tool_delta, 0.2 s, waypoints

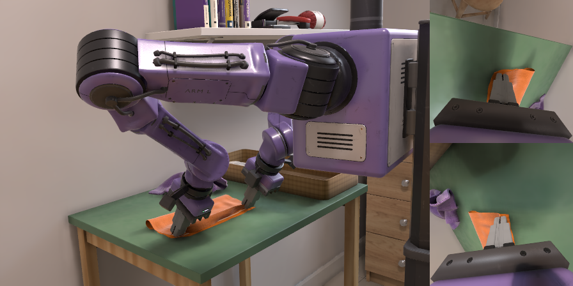R 72 386 1108, -36 85 38, 59 52 -62, 2. L -102 385 945, -36 85 38, -59 -52 62, 2. Base. Camera 1185, -1 20 98, 100 5 0

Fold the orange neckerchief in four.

R500500498500500500528 L500500498499500500528
